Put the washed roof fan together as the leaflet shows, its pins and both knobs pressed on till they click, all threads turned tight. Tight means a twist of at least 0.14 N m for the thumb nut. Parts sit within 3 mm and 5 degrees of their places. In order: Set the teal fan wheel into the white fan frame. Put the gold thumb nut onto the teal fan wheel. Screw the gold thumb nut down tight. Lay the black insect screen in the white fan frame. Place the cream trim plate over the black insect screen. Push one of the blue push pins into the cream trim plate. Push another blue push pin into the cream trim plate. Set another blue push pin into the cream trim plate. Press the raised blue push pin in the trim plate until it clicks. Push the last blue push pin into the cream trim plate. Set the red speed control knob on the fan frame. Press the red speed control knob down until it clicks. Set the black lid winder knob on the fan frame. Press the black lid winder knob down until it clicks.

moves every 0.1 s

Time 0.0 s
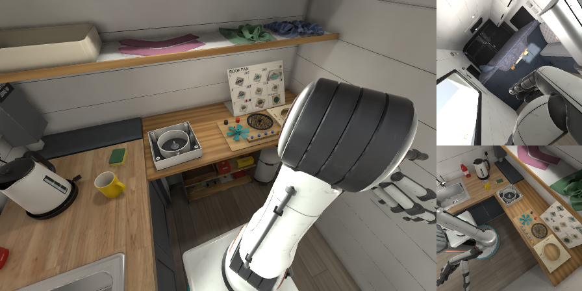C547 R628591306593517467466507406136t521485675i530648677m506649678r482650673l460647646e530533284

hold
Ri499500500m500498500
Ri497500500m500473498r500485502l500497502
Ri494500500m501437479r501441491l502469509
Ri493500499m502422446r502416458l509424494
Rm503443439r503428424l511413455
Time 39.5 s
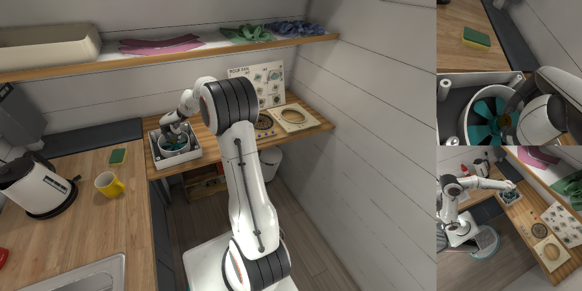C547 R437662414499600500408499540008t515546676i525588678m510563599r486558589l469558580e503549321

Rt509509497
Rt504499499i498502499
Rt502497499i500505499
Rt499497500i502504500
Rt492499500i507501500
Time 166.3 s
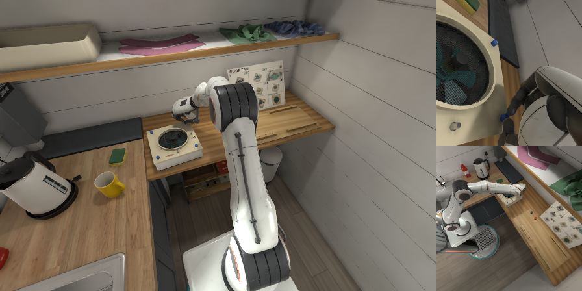C547 R449659449500593537403492521000t524551654i526581656m509564589r486560580l469559573e507557333

R500517498i503484492
R500519498
R500524498
R500528498
R501528497
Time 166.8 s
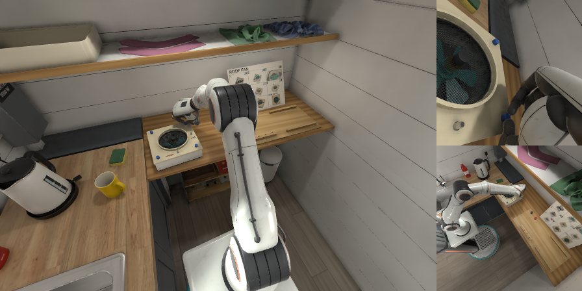C547 R448661449499593537403491521000t523550653i526580653m509564589r485561579l469559572e506558334

R501526497
R500516497
R500506498
R500505498
hold
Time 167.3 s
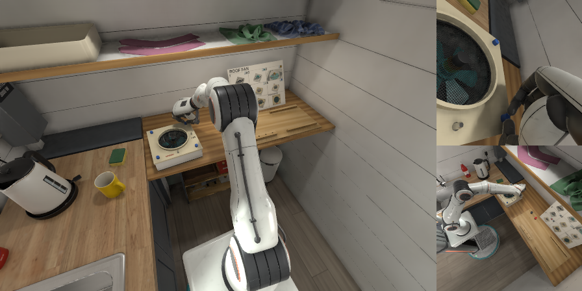C547 R449660448500593536403492521000t523550654i526580655m509564589r485561579l469559572e506558333

hold
R501505498t502509496i501492497
Rt500500499i500499500
R500504498t500499500i500501500
R501502498t500498500i500502500
R501494498t500498500i499503500
R504484500t500497500i499503500
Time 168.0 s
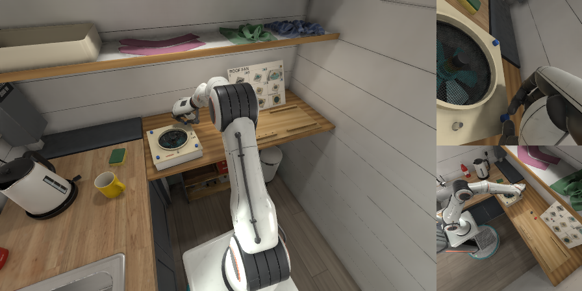C547 R449659448500593536402492520003t523548654i526582655m509564589r485561579l469559572e507557332

R515477504500501500500t501492501i499509501m500499506r500498505l501498503
R530477508501503499500t501489501i498512501m500498510l501496505
R544483513501504499500t501491501m500497511r500497510l501497508
R552490515501504499500i499506501m500500508l501499504
R556496517502505499500m499500506r500500505l501500502
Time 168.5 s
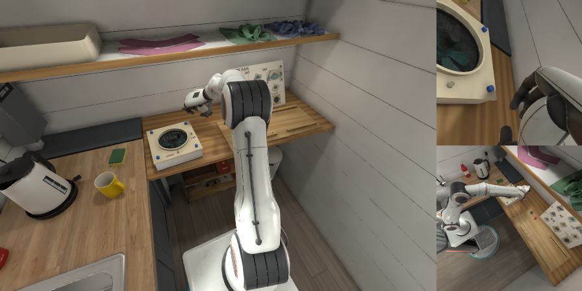C547 R469650455503592538404493526020t524537655i524595656m509561602r486557589l469556580e513554331

R557499517502506498500r500500503l501500502
R557503517502506498500m500500503r500500503l500501504
R557505517502506498500r500500503l501500502
R556507516502506498500r500500502l501500503
R555509516502506498500
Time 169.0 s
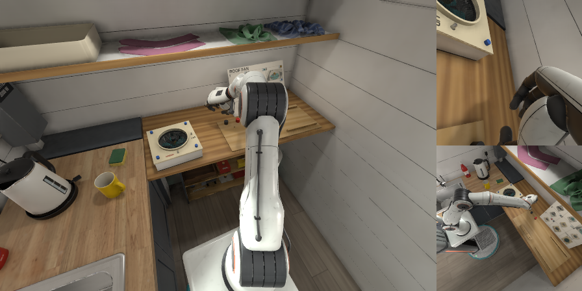C547 R500653465510591540407494536020t524537655i524596656m509562605r486558593l470556584e523557334

R555512516502506498500
R554515516502506498500
R548518514502505498500
R542521512502504498500
R528521508
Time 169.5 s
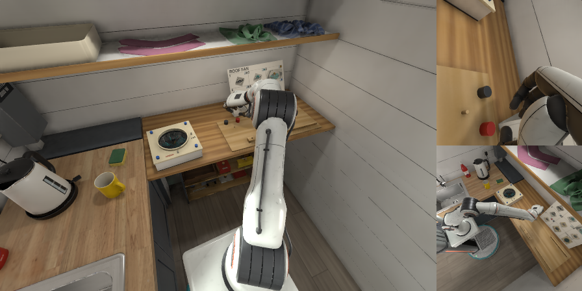C547 R527663473515590541410495544020t524537655i524596656m509562605r486558594l470556584e533565341

R515518504502502499500
R504510501
hold
hold
hold
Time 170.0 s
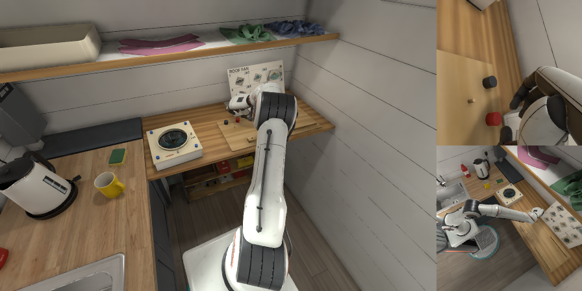C547 R529667474516589542411495545020t524537655i524596656m509562605r486558594l470556584e535568343

hold
hold
R499508499
R500518499
R500521499
R500515500
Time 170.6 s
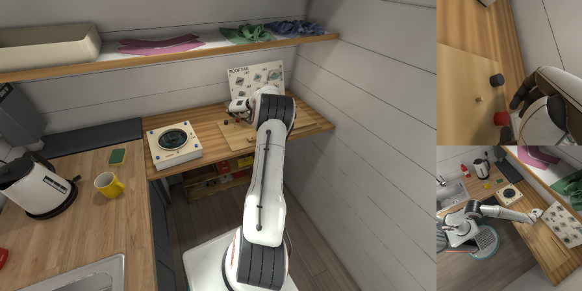C547 R529673474516589542411495545020t524537655i524596656m509562605r486558594l470556584e535571344

R500508499
hold
hold
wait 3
Rt501505500i501495500
hold
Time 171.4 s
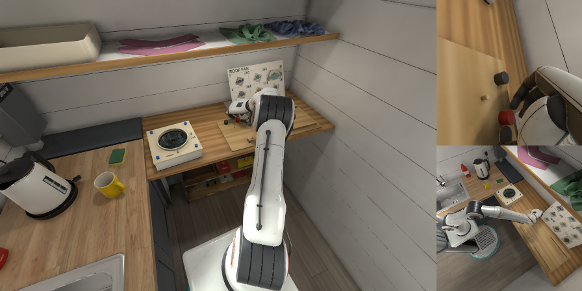C547 R529675474516589542411495545019t524538655i524595656m509562605r486558594l470556584e535572345

Ri501495500
Rt500502499i500495500
Ri500495500
Rt500502500i500495500
Rt500500499i500499499
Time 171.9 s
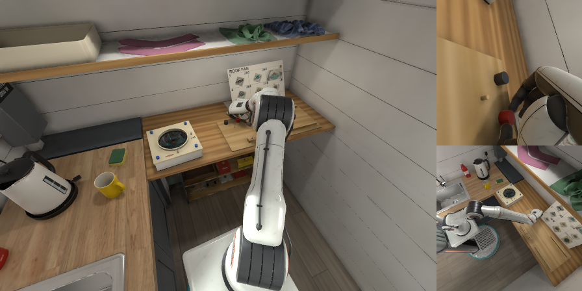C547 R529675474516589542411495545012t524542655i525588657m509562605r486558594l470556584e535572345

Rt501503498i501496497m500500497r500500497l500500497
Rt500507497i501494496m500499495r500500496l501500496
Ri501493497r500500496
R499493498t501509498i501492498m500500495r500500496l501501496
R498483497500499500500m500500495r500500496
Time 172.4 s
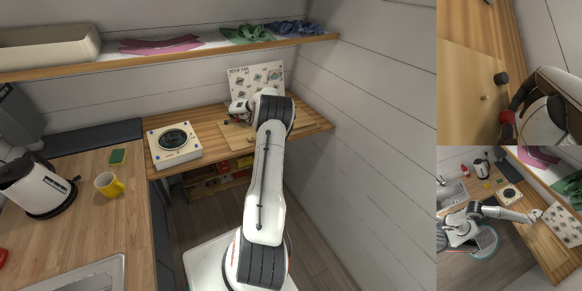C547 R529675474516589542411495545009t524543654i525586655m509561600r486557589l470556580e535571345

R492474491500498500500r500501496l501501497
R482471481500497500500t501509497i501492497m500500496r500501496l500501497
R470472470500495500500m500500496r500501496l500501497
R462475463499493499500
R458478458499492500500m500501496r500501496l500501497
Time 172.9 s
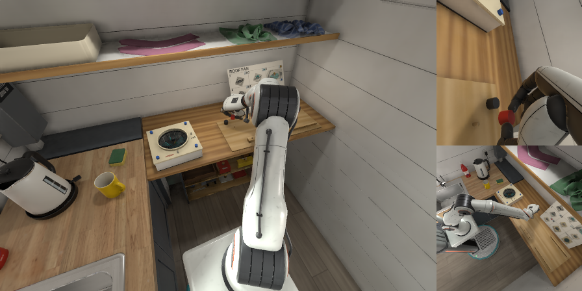C547 R517661463514589544408495538009t524543654i525586656m509561593r486558583l470558575e530558335

R457480457499491500500
R458483456499490500500
R457485456499490500500m500502498r499502498l500501499
R456487456498489501500
R456488456498489501500
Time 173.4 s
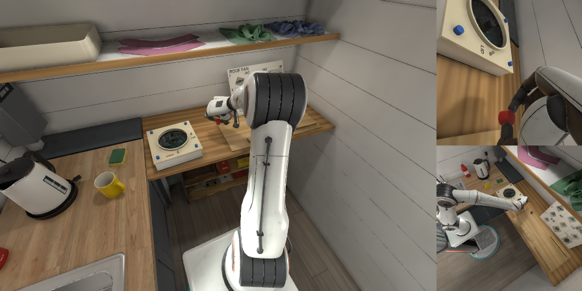C547 R494652440506589546402495522010t524543654i525586656m509564589r486560580l469559572e523544318

R457489456498489500500
R457490456499489500500
R456492456499489501500
R456493455499489501500
R456494455498490501500
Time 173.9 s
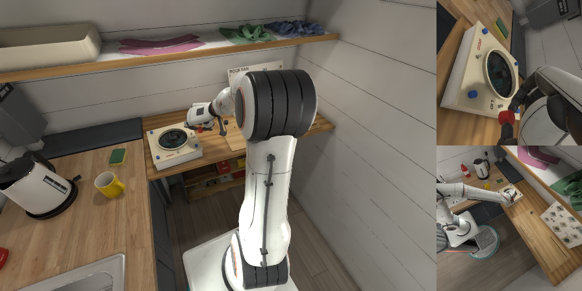C547 R471648417497589546400496502011t524543654i525586656m509564589r486560579l469560572e518537303

R456496455498490501500
R457501456499491501500
R459505459499493500500
R469509468499495500500
R479513478499496501500
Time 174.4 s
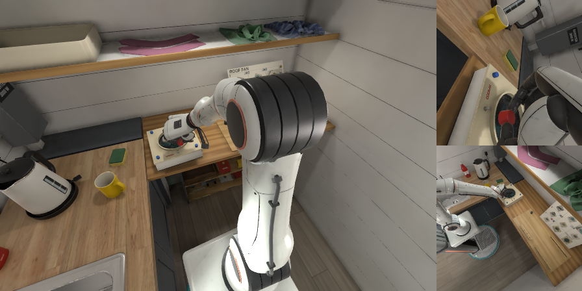C547 R449649395492589545401497489011t524543654i525586656m509564589r486560579l469560572e516534294

R491511489
R497506496
hold
hold
hold
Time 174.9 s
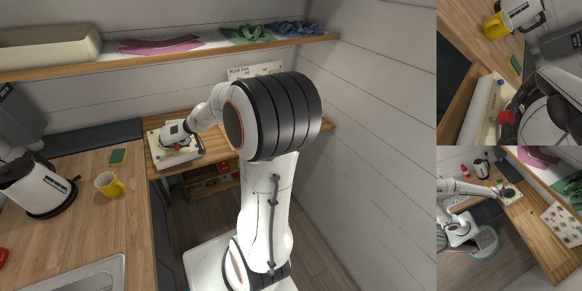C547 R446652392490589544401496487011t524543654i525586656m509564589r486560579l469560572e515535294

hold
R501499499
R502499499
hold
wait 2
R500501500
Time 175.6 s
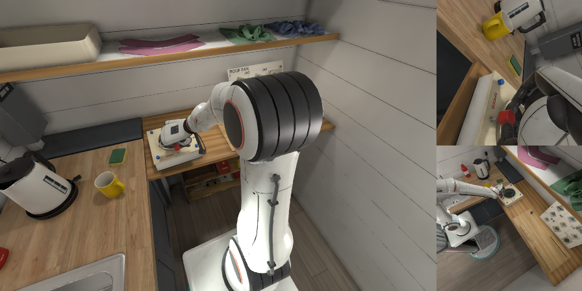C547 R447652392490589544401495487011t524543654i525586656m509564589r486560579l469560572e515534294

R500503500499499500500
R500504500
R500504500499500499500
R500505500
R500505500499500499500t502509497r500501500
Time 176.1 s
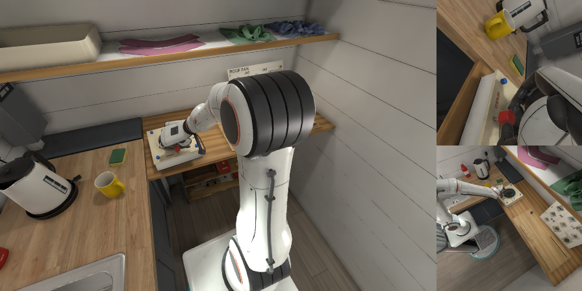C547 R446655393491590542401496487011t524543654i525586656m509564589r486560579l469560572e514535297

R500505500
R500505500499500500500
R501505500
R501505499
R501504499
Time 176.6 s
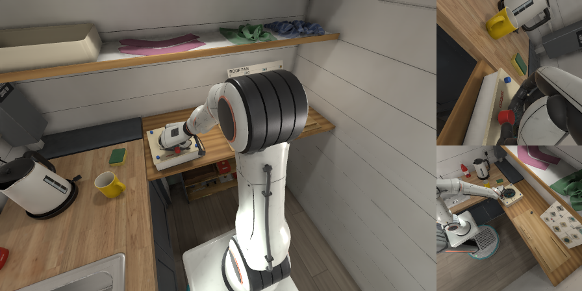C547 R446658393491591541401497487011t525543654i525586656m509564589r486561580l469560572e513536299

R501504499
R501505499
R501505499
R501504499
R501499499
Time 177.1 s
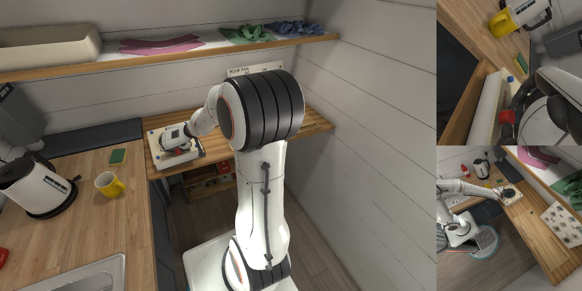C547 R446660393491591541401496487010t524543654i525586656m509564589r486561580l469560572e512537301

hold
hold
hold
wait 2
R501499500t501507498i501494498
R501498500t500502499i500498499
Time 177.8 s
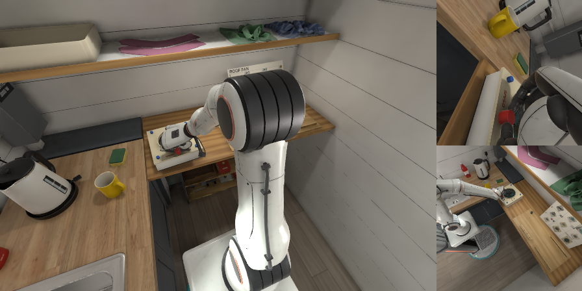C547 R446660393491591541401496487011t525543655i525587656m509564589r486561580l469560572e512536300

Rt500499500i500501500
R500498499t500499500i500501500
R500498499t500498500i500502500
R501497499t500498500i500502500
R501493500t500494500i499506499m500499503r500499502l500499502
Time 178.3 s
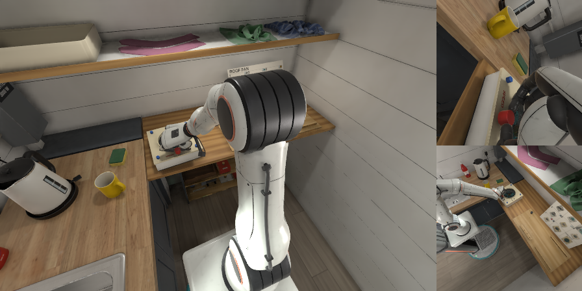C547 R446659393491591541401497487015t524540655i525590657m509564589r486561580l469560572e513536300

R501489500t500496500i499506500m500499508r500500505l500500504
R503487500t500499500m500497511r500498505l500498505
R505488500500501499500m500498510r500495506l501497508
R509493500500501498500m499500508r500496506
R512497500500501498500r500498505l501500504
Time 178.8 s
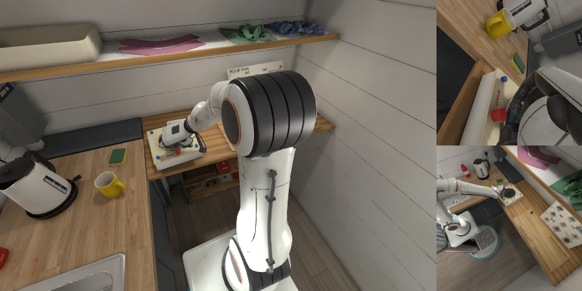C547 R449654393493591541401498488019t524538655i524595657m509561603r486556589l469556582e514535297

R512499501500501498500m500501503r500500503l501500502
R510501500r500500503l501500502
R506501500
R503500499500500499500m500500501r500501502l501499502
Rr500501502
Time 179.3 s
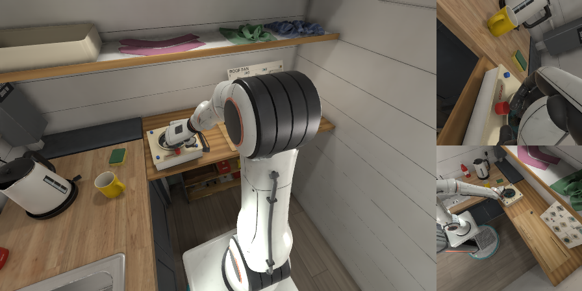C547 R452655394495591542401500488019t524538655i524595657m509562605r486556593l470556584e515535296

hold
hold
R501501499
R501502499
R501503499
R501504499
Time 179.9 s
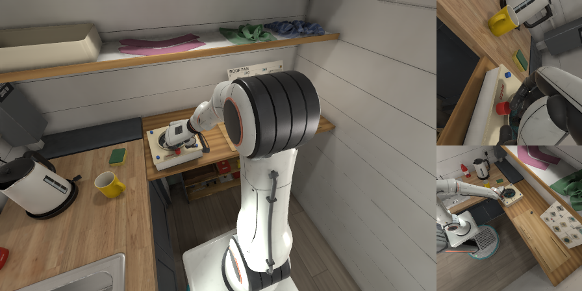C547 R452655393496591541401500488019t524538655i524595657m509562605r486557594l470555585e515535296

R501507499
R501510499
R502515499i500500501
R502519498
R503522498i499501504
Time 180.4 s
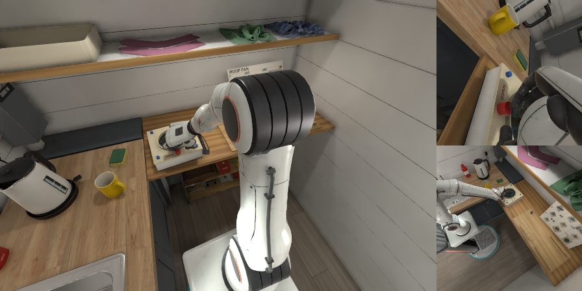C547 R451657394494591542401498489018t524538655i525593652m509562605r486557594l470555585e514536298

R504525497i499503506
R504525496i499503508
R504523496i498504509
R504515496i498505510
R505505496i498506511
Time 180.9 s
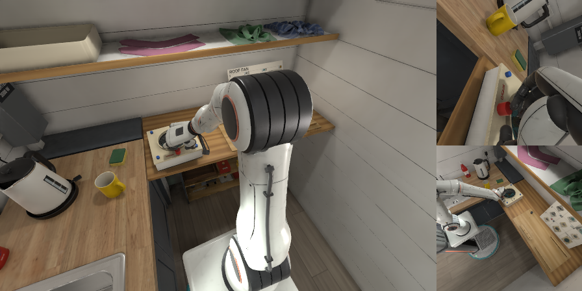C547 R451657394493591541401497489017t524539655i525593652m509562605r486557594l470555585e514536299

R504497497i498507511
R502492499
R500493500
Ri500502500
Ri501497495
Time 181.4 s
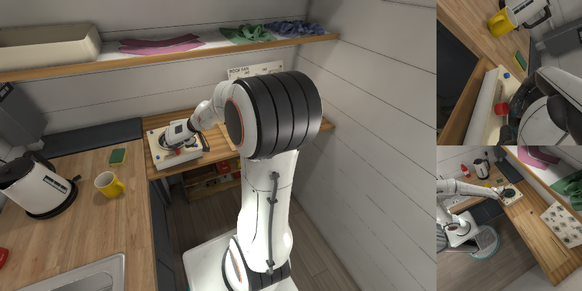C547 R452654393495591541401500488021t524538655i523599663m509562605r486557594l470555585e515535295

Ri501496494
R501499500t500499500i499505501
R502491501500501500500i500499498
R504481504499502499500i500499498
R512477515496506496500
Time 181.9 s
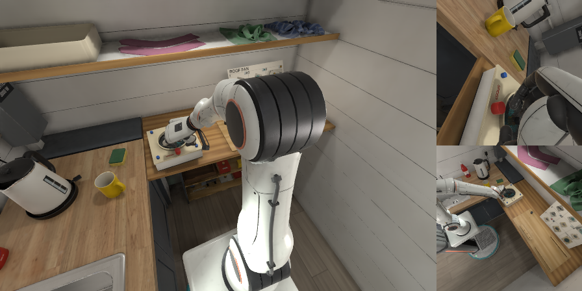C547 R453651394497591541401501490021t524538655i524597657m509562605r486557594l470555585e516534294

R522481530492511494500
R530490542489516491500
R535497548489522488500
R536501549492526487500
R535503546496528488500
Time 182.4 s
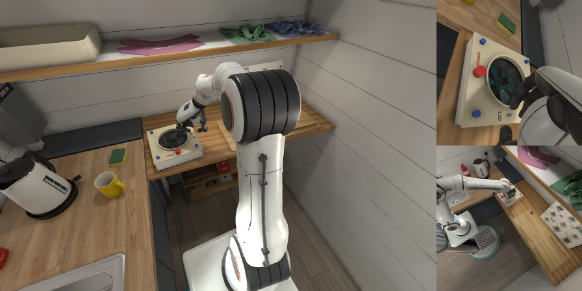C547 R470646415523595520404519521020t524537655i524596656m509562605r486557594l470555585e513539307

R534505544499529489500
R533507543503530490500
R533508543507530491500
R533509542511529494500
R532510541513527496500
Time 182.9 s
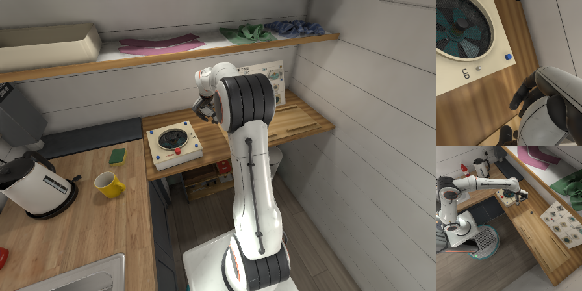C547 R489650437544590504434529569020t524537655i524596656m509562605r486557594l470555585e510547321

R531513539515524498500
R531515539516521500500
R532518539517519501500
R531522539517516503500
R528525534515512503500
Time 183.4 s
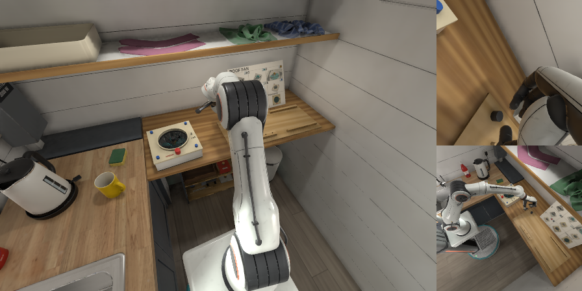C547 R506659460544589508468507595020t524537655i524596656m509562605r486557594l470555585e511555332

R520525523511508502500
R509519512507504501500
R503509504
R500502500502499500500
hold
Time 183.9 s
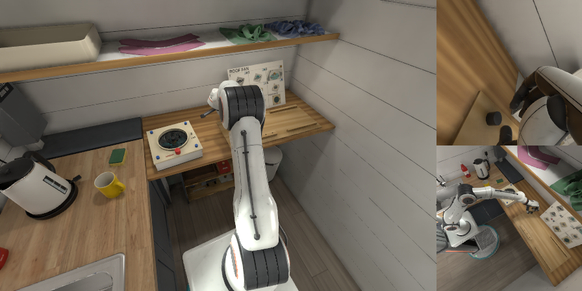C547 R512667467542590514476496597020t524537655i524596656m509562605r486557594l470555585e512560337

hold
R501509499
R501518499
R501521499
R500516499
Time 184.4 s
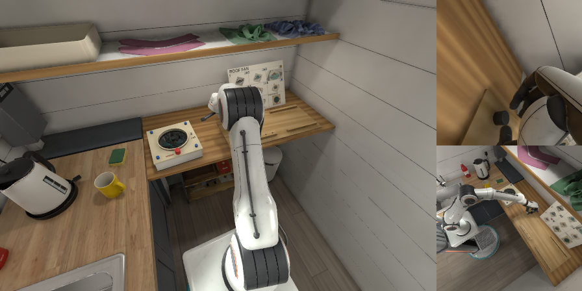C547 R512673467542590515476496597020t524537655i524596656m509562605r486557594l470555585e512563339

R500508499
R500502499
hold
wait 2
Rt500503500i500497500
Rt500505500i501495500
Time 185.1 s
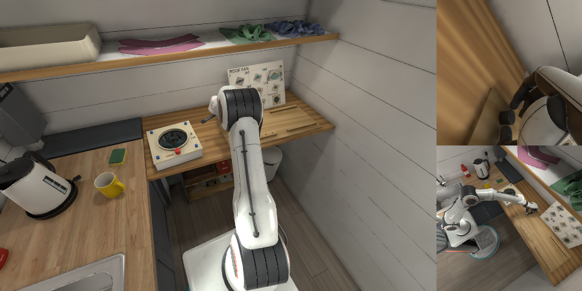C547 R512676467542589515476496597020t524538655i524596656m509562605r486557594l470555585e512564340

hold
Ri501495500
Ri500495500
Rt500501500i500495500
Rt500502500i500495500
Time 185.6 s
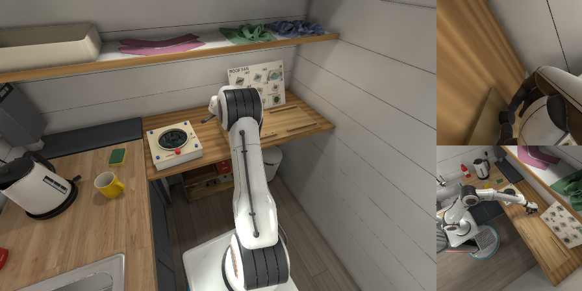C547 R512676467542589515476496597012t524542655i525589657m509562605r486557594l470555585e512564340

Rt500500499i500498499l500500499
Rt500504498i501496497m500500496r500501497l500501497
Rt501507497i502493496m500499495r500500496l501500496
R500497499t501508497r500500496l501501496
R499486498t501509497i501492497m500500495r500500496l501501496
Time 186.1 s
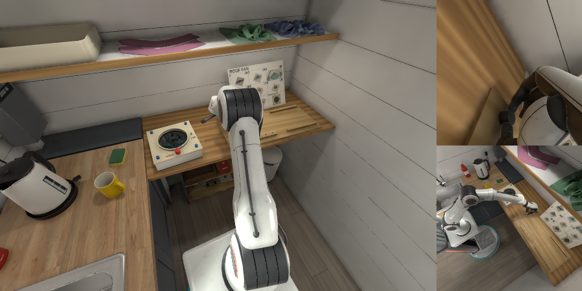C547 R512676467542589515476496597009t525543654i526587656m509561601r486557590l470556581e512564339

R496474496m500500495r500500496l501501496
R485464486500497500500r500501496
R472462476500495500500m500500496r500501496l500501497
R463464468500493500500m500500496r499501496l500501497
R457470463499492500500
